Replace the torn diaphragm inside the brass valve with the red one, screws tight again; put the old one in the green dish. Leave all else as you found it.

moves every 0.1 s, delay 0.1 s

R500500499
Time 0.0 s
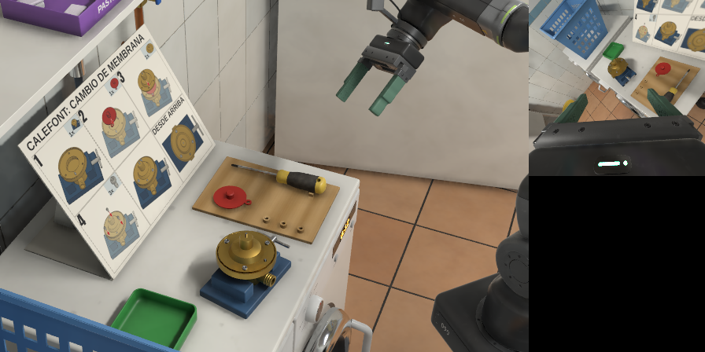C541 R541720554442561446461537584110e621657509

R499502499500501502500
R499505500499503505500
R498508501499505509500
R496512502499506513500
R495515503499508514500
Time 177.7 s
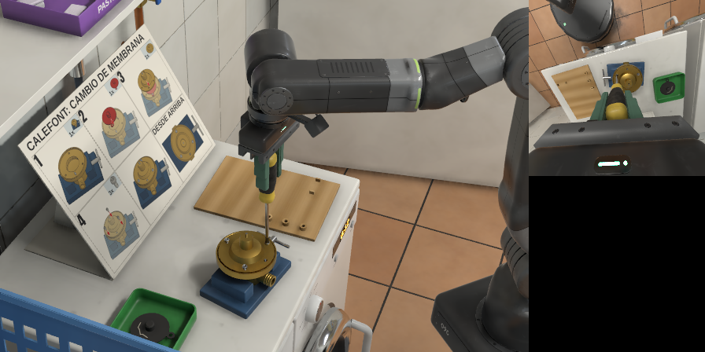C541 R503730515500600501430501428029e594661506

R501502500499560501500
R501502499500560501500
R501502499500560500500
R500502499500560500500
R500502500500560500500
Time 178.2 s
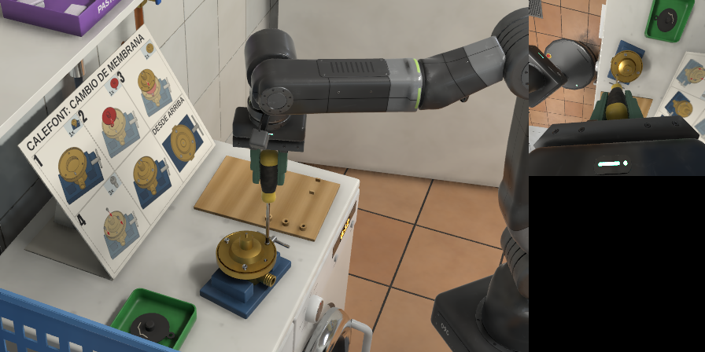C541 R503730515500600500409500542029e594661506

R501502499500560501500
R501502500500560501500
R501502500500556500500
R500502500500535500500
R501502499500512500500
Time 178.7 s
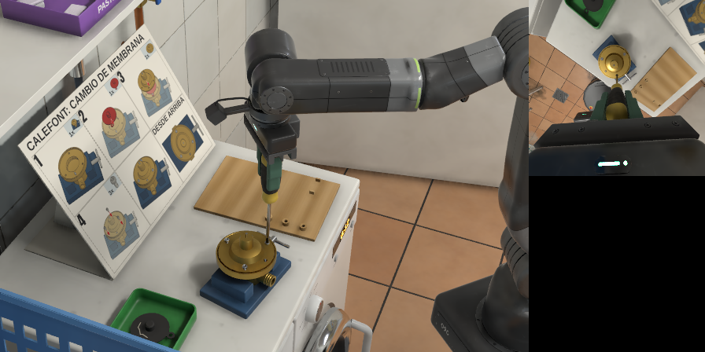C541 R503730516500600500472500596029e594661506

R501501499500502500500
hold
hold
R500498500
R500495500500497500500
R501495500500480500500
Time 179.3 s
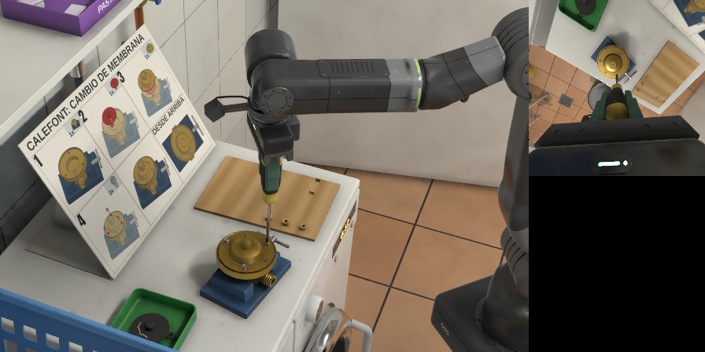C541 R503730516500600500473500596029e594661506

R502497499499462500500
R501499499499454500500
R501499500500453500500
R501499500500453500500
R501499500500453500500
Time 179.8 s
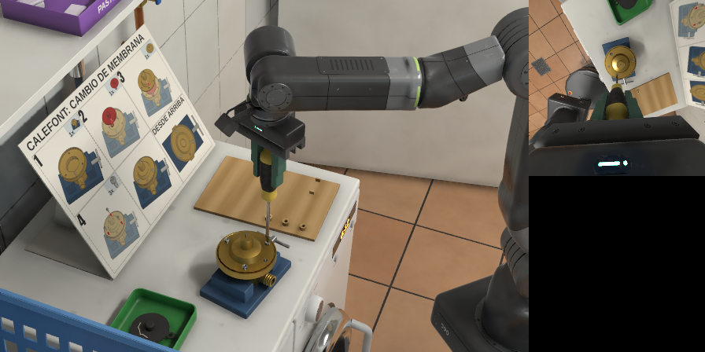C541 R503729515500600500415500553029e594661506

R501499500500453500500
R501499500500453500500
R501499500500453500500
R501500500500456500500
R501503499500472500500
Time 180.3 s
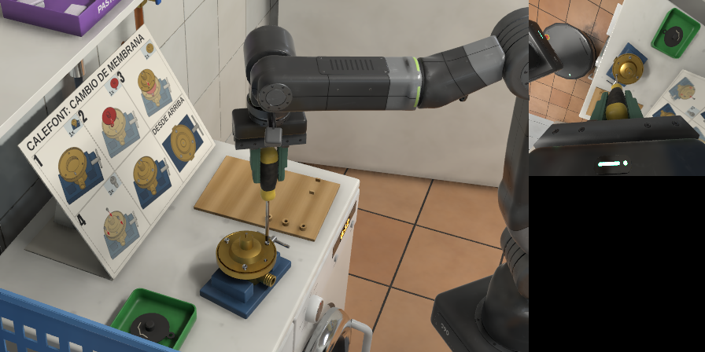C541 R503729516500600500405500468029e594661506

R501506499500494500500
R501504500500521500500
R501502500499543500500
R501502500499552500500
R501502499500554500500
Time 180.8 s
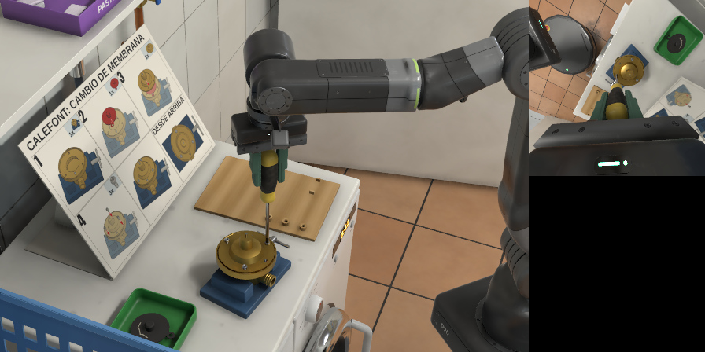C541 R503730516500600500400500504029e594661506

R501502499500555500500
R501502499500551500500
R501502500500532500500
hold
hold
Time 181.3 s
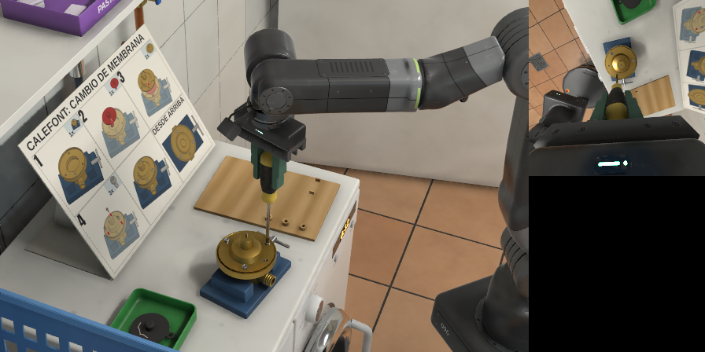C541 R503730516500600500425500566029e594661506

hold
R501497499
R501493499500497500500
R501490500500478500500
R500490501500457500500
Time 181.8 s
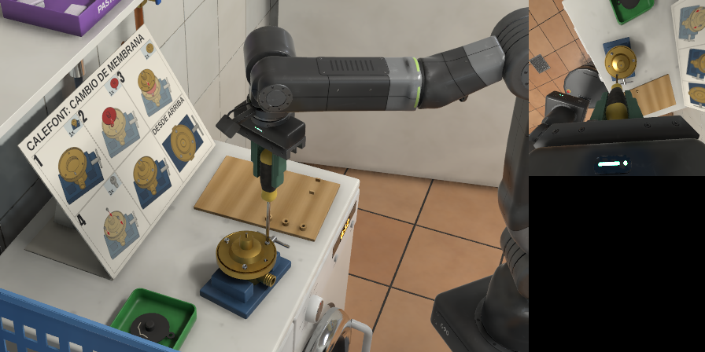C541 R503728515500600500417500555029e594661506

R499493503500448500500
R499497504499447500500
R498499505499446500500
R496499505500446500500
R495500506500446500500
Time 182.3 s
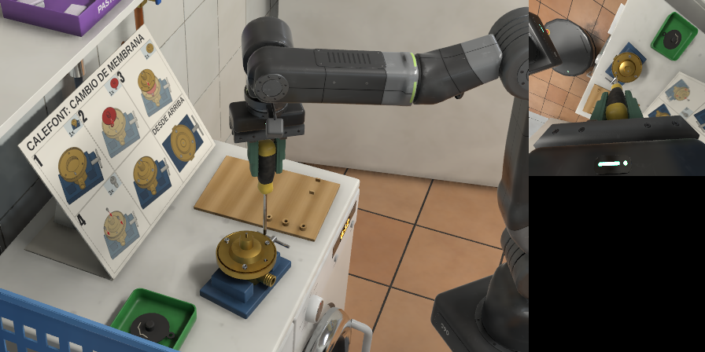C541 R501726518500600500409500459029e592661507

R494500506500446500500
R493499506500446500500
R491499505500446500500
R490499504500446500500
R490500502500446501500
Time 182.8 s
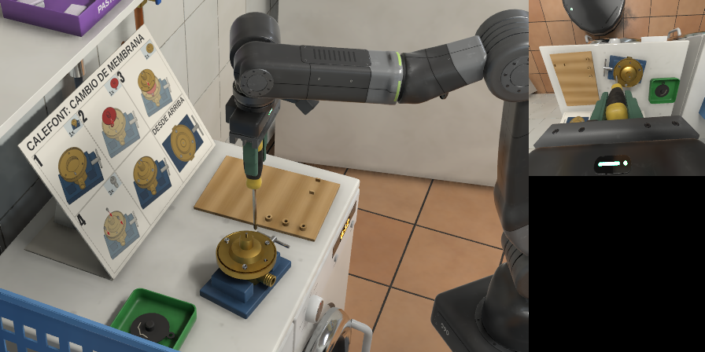C541 R496727521501600500487500401029e587663507

R490499501500446501500
R490499500500447500500
R490499498500447500500
R490499497500446501500
R491499496500446501500
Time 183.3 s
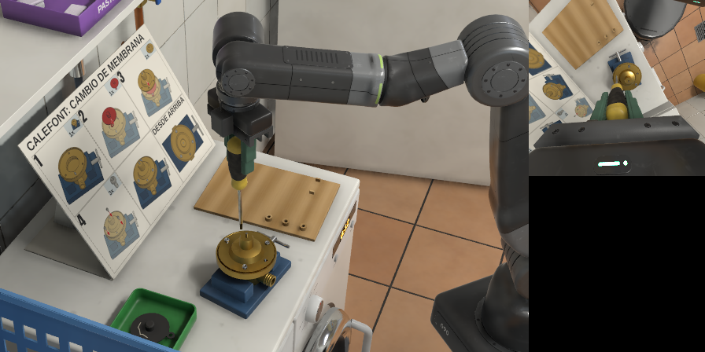C541 R490727520500600500578500437029e581665507

R492499495500446500500
R493499494500446500500
R495499494500446500500
R496499495500446501500
R497499495500446501500
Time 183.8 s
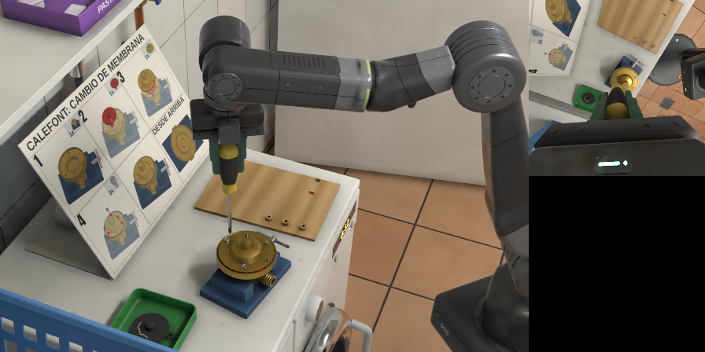C541 R486727518500600500594500534029e578667506

R499499496500446500500
R500499497500446500500
R500502498500446500500
R501504499500450500500
R501503500500469500500
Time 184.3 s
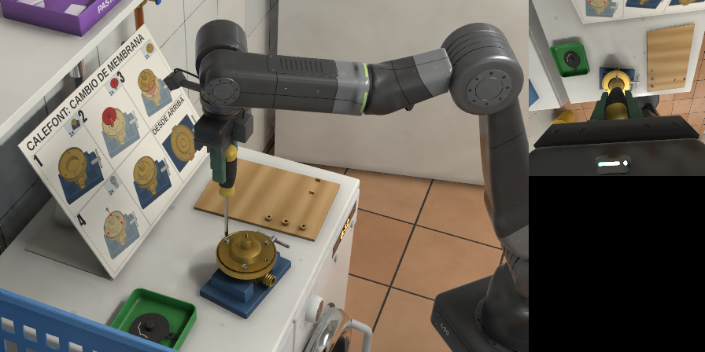C541 R485728516500600500523500597029e577667505

hold
hold
R502499500500500500500
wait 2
R502502499
R502506499500503500500
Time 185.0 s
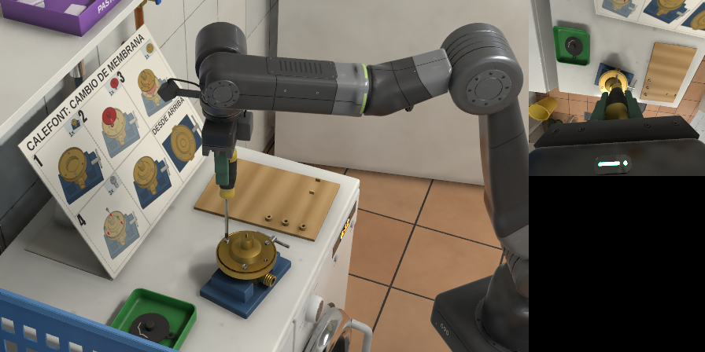C541 R485729516500600500513500599029e577667505

R502504500500523501500
R501502500499544500500
R500503500499554500500
R501503499500556500500
R501503499500556500500
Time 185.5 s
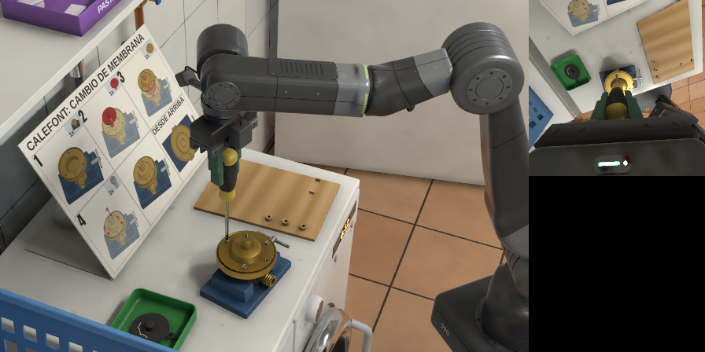C541 R485730516500600500578500563029e577667505

R501502499500556500500
R500502499500557500500
R501502499500557500500
R501502500499556500500
R501502500499556500500
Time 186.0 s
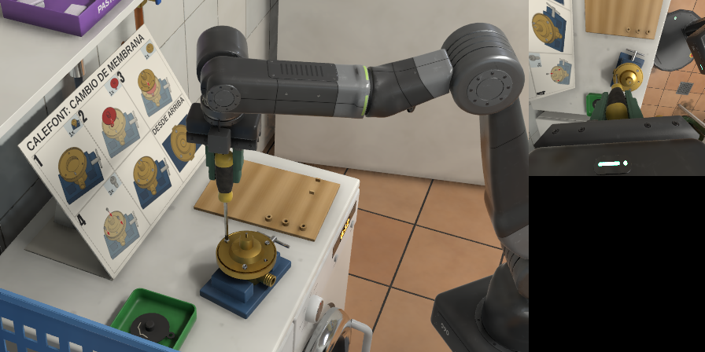C541 R485730516500600501593500463029e577667505

R501502499500556500500
R501502499500556500500
R501502499499556500500
R501502500499556500500
R501502499500556500500
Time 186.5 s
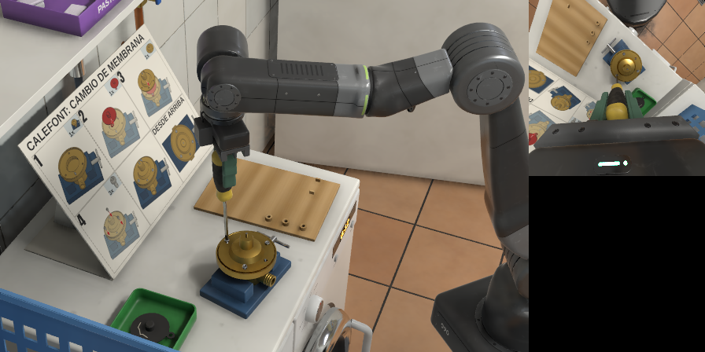C541 R485730516500600500515500401029e577667505

R501502499500556500500
R501502499499556500500
R501502500499556500500
R500502499499556500500
R500502499500557500500
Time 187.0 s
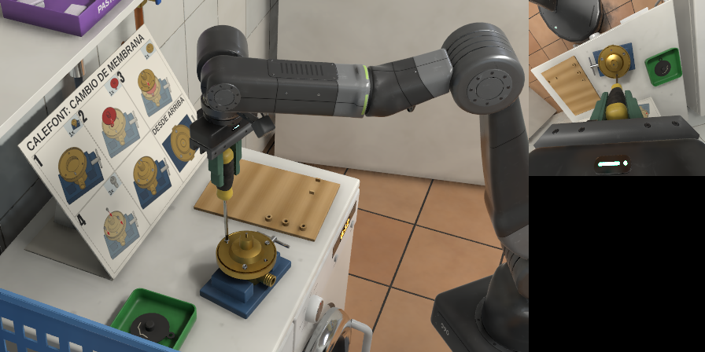C541 R485730516500600500421500438029e577667505

R501502499500557500500
R501502499500556501500
R501502500499556500500
R501502500499556500500
R501502499500556500500
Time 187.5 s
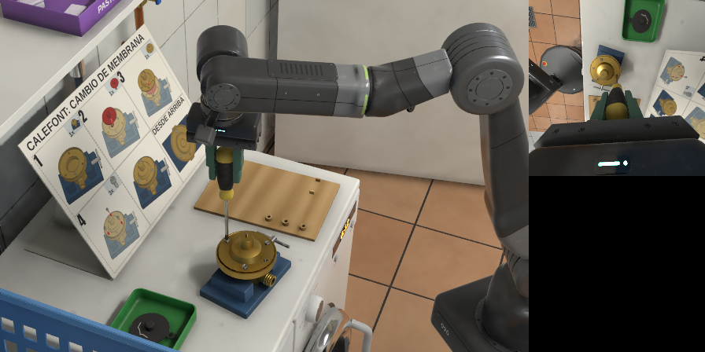C541 R485730516500600500408500538029e577667506

R501502499500556500500
R501502499500556500500
R501502499500552500500
R501502499500533500500
R501502500499512500500
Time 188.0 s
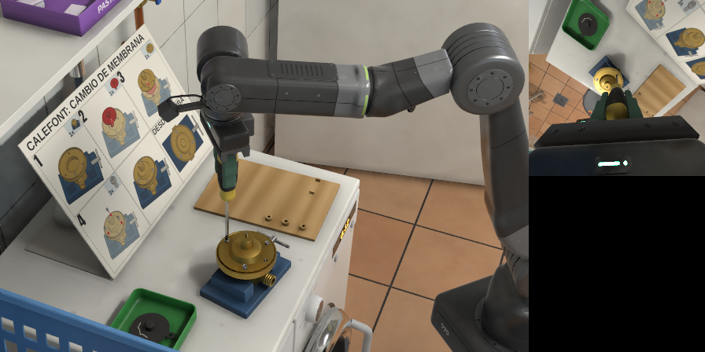C541 R485730516500600501473499596029e577667505

hold
hold
R501498499
R500495499500496500500
R501494499500475500500
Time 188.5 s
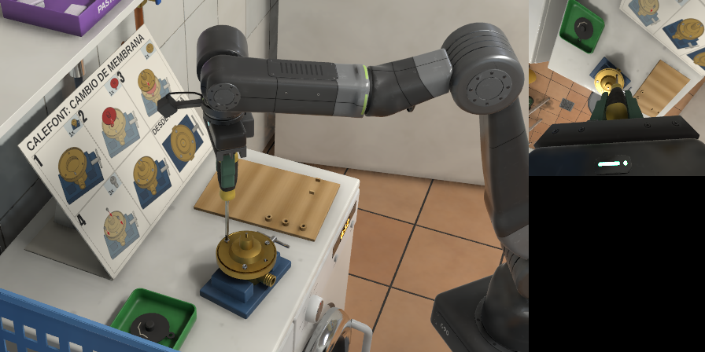C541 R485729516500600500472500596029e577667505

R501497499500453500500
R502499500500443500500
R502499500500441500500
R502498500499441500500
R501499499499441500500
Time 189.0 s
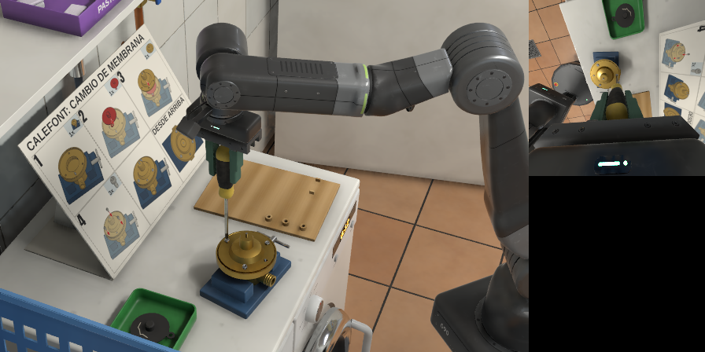C541 R485728516500600500404500527029e577667505

R501499500500441500500
R502499500500441500500
R502499500500441500500
R502499500500441500500
R502499500500441500500
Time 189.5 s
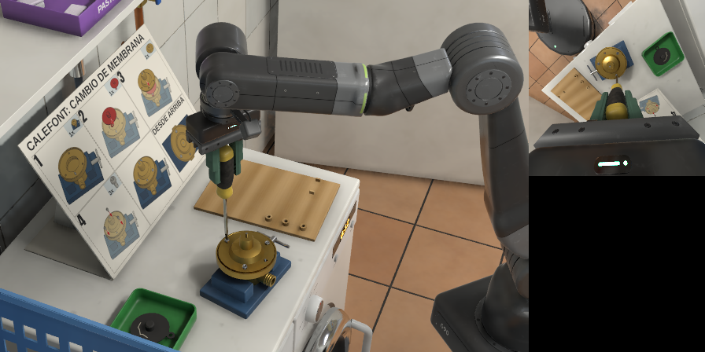C541 R485728516500600500433500426029e577667505

R502499500500441500500
R501499500500440500500
R501499500500440500500
R501499500500441500500
R502499500500441500500
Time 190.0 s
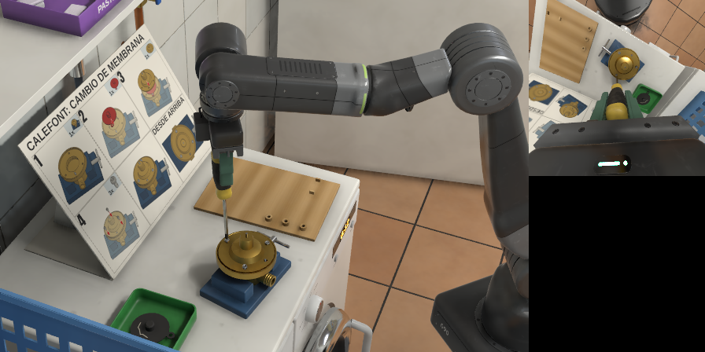C541 R485729516501600500538500408029e577667505

R501499500500441500500
R501499500500441501500
R501499500500441501500
R502498500500440500500
R501499499500440500500
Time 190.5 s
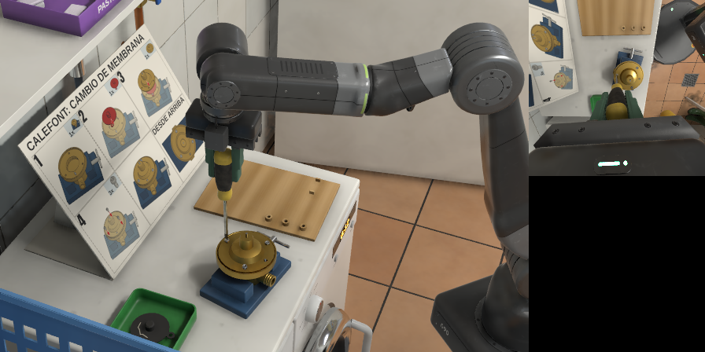C541 R485728516500600500600500495029e577667505

R501500499500445500500
R501502500500466500500
R501505500500492500500
R502504500500523500500
R501502499500547501500
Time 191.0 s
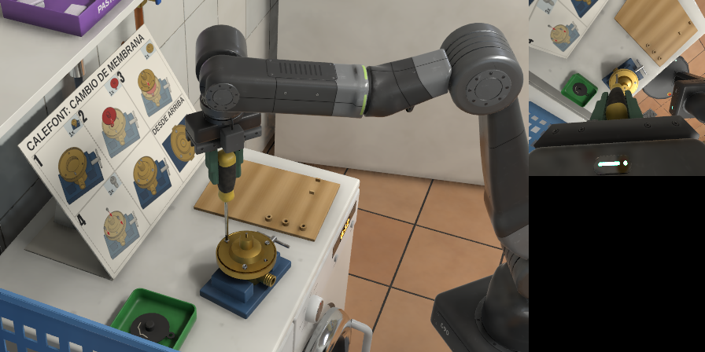C541 R485730516500600500597500522029e577667505

R501502499500558500500
R501502499500560500500
R501502499500560500500
R501502500499560500500
R501502500499560500500
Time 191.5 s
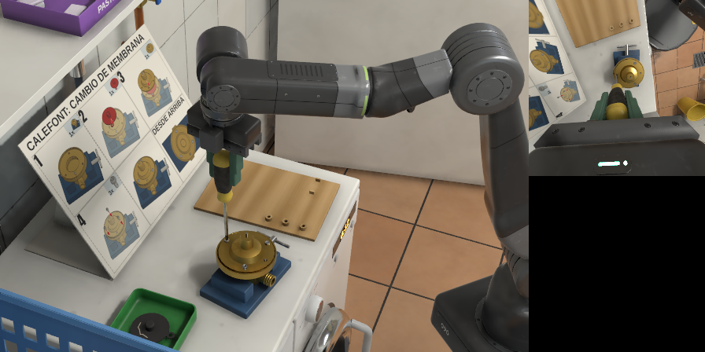C541 R485730516500600501571500430029e577667505

R501502499500560500500
R501502499500560500500
R501502499500560500500
R501502499499561500500
R501502499500561500500
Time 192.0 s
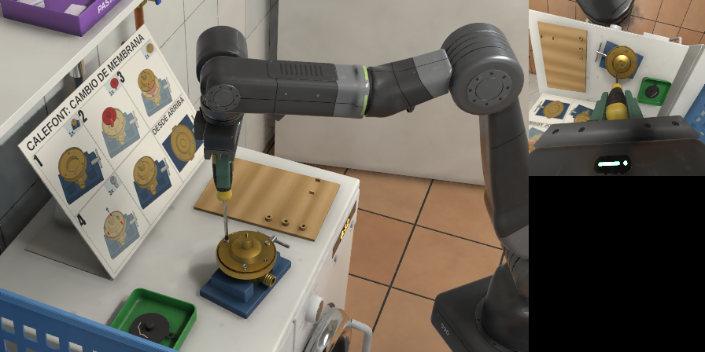C541 R485730516500600500467501405029e577667505

R501502499500560500500
R501502499499560500500
R501502500499560501500
R501502499500560501500
R501502499500560500500
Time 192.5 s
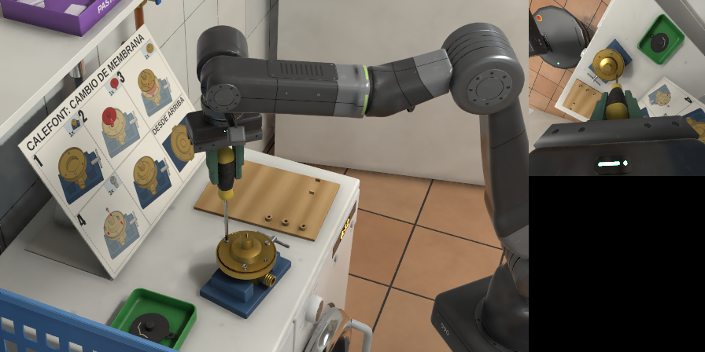C541 R485730516500600500401500488029e577667505

R501502499499560500500
R501502500499560500500
R501502499500561500500
R501502499500561500500
R501502499500556500500
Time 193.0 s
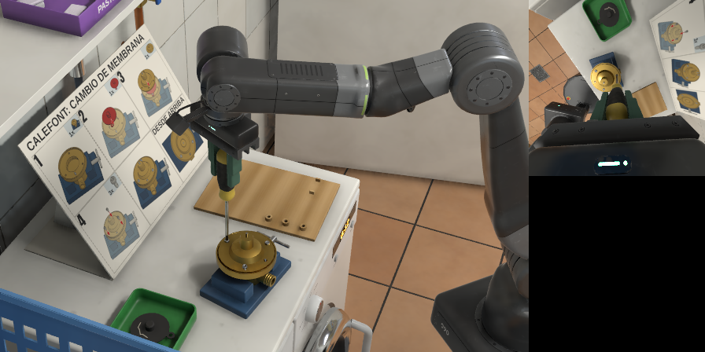C541 R485730516500600500447500585029e577667505

R501502500499535500500
R501502500499513500500
hold
hold
R501498499
R500495499500496500500
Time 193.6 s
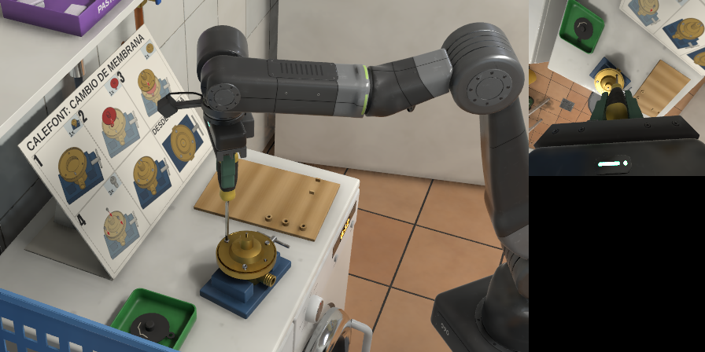C541 R485730516500600500475500597029e577667505

R501494499500475500500
R501497499500453500500
R502499499500443500500
R502499500500441500500
R502498500499441500500
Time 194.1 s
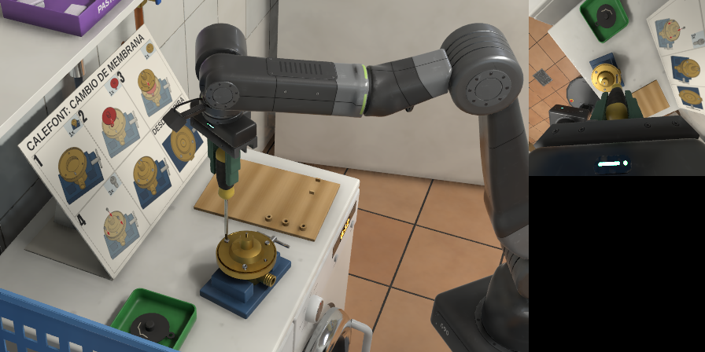C541 R485729516500600500418500558029e577667505

R502499500499441500500
R501499500500441500500
R501499500500441500500
R502499500500441500500
R502499500500441500500
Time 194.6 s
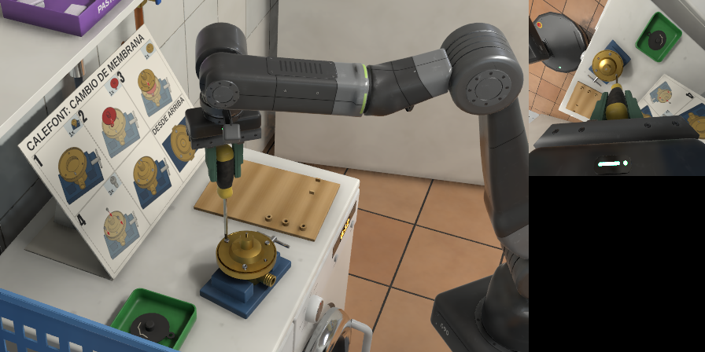C541 R485729516500600500412500452029e577667505

R502499500500440500500
R501499500500440500500
R501499500500441500500
R502499500500441500500
R502499500500441500500
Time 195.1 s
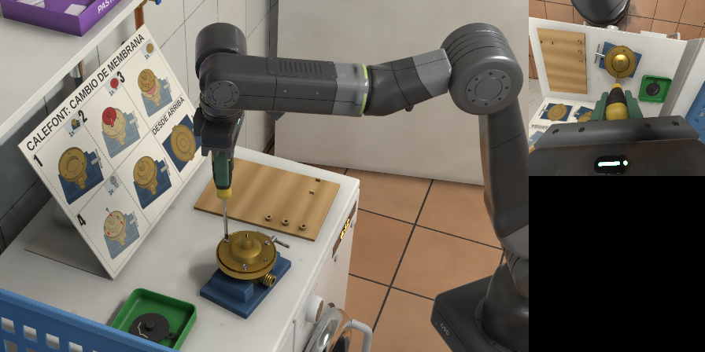C541 R485729516501600500506500400029e577667505

R501499500500441500500
R501499500500441500500
R501499500500440500500
R502499500500440501500
R501499500500441501500
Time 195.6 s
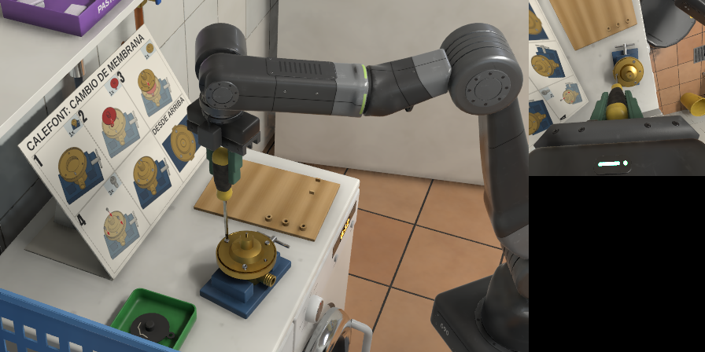C541 R485729516500600500593500462029e577667505

R501498500500441500500
R501499499500445500500
R501503499500466500500
R502505500500492500500
R502503500500523500500
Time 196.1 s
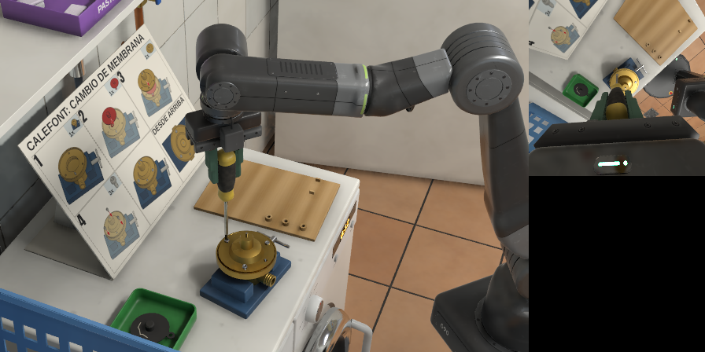C541 R485730516500600501589500545029e577667505

R501502500500547501500
R501502499500558500500
R501502499500560500500
R501502499500560500500
R501502499499560500500
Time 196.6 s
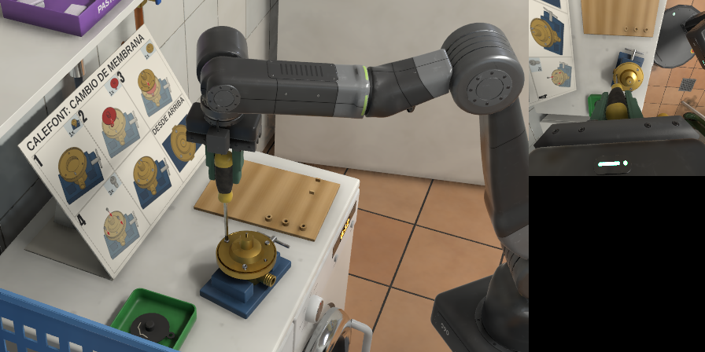C541 R485730516500600501590500457029e577667505

R501502500499560500500
R501502499499560500500
R501502499500560500500
R501502499500560500500
R501502499499561500500
